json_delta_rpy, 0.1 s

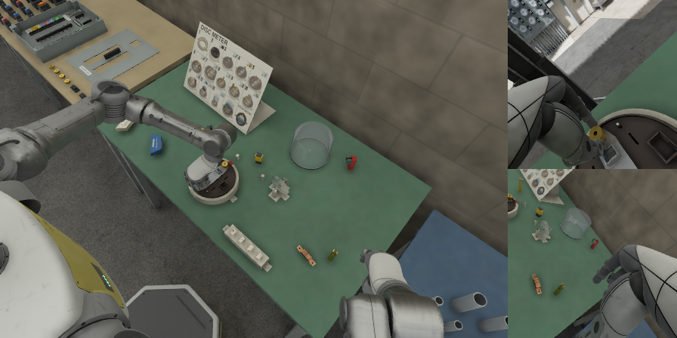R 525 -440 311, 0 0 -100, 87 50 0, 54, tips 11 2 134, 16 99 135, 7 47 80, -11 43 71. L 507 149 68, 0 0 -100, 98 -18 0, 8, tips 16 -34 134, 17 -69 136, 7 -47 71, -11 -45 62. Base. Camera 229 -372 1044, 39 36 -84, 68 -73 1

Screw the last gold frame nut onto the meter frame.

{"right": {"grip": 0.53}, "left": {"position": {"x": -0.4, "y": 0.0, "z": 0.6}, "rotation": {"roll": -0.2, "pitch": 0.2, "yaw": 11.1}, "index": {"index_x": 0.2, "index_y": -2.1, "index_z": -0.7}}}
